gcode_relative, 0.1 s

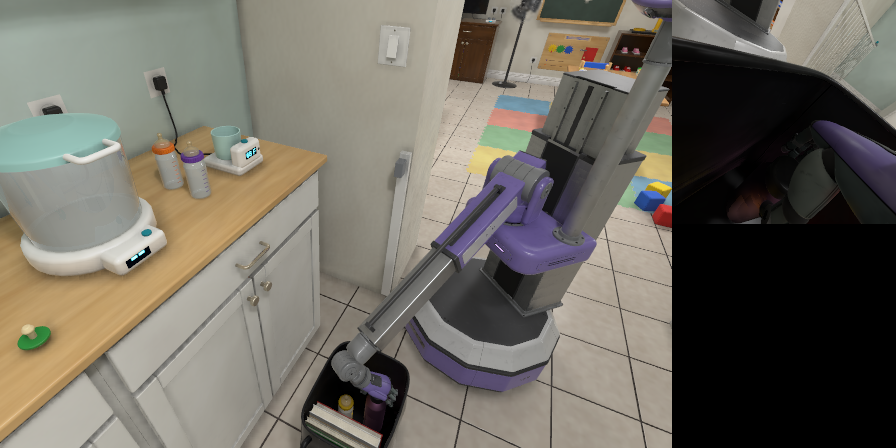R 589 231 222, -4 -9 -99, -92 39 0, 68, tips 15 6 122, 21 89 123, 4 89 123, -12 90 120, -28 90 104. Camera 934 764 1374, -26 -76 -60, -95 32 2

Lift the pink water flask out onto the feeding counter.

G91 G1 X0.0 Y0.7 Z-0.1 A0.0 B0.0 C0.0 S68.0
